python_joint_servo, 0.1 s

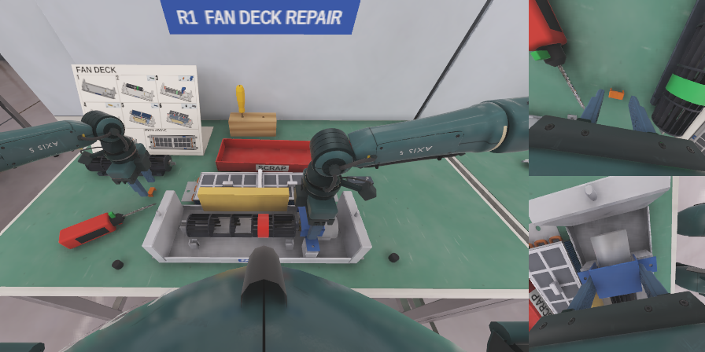R joints 98 35 -110 122 -93 74 -4, 354 -108 79, 1 -1 -100, -100 -1 -1, 68. L joints 84 58 -99 87 -92 74 -61, 494 354 38, 2 -2 -100, 100 0 2, 44. Torso joints 367. Base. Head 0 47. Camera 109 0 495, 68 0 -73, 0 -100 0
right.servo_j([1.709, 0.615, -1.915, 2.130, -1.624, 1.295, -0.071])
right.gripper.move(0.068)
left.servo_j([1.468, 1.021, -1.730, 1.524, -1.607, 1.299, -1.056])
left.gripper.move(0.044)
torso.move(0.367)
base.move(0.000, 0.000, 0.000)
head.move(-0.002, 0.821)

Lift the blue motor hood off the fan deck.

right.servo_j([1.783, 0.646, -1.885, 2.149, -1.536, 1.331, -0.103])
right.gripper.move(0.059)
left.servo_j([1.469, 1.021, -1.731, 1.524, -1.607, 1.299, -1.056])
head.move(0.001, 0.820)
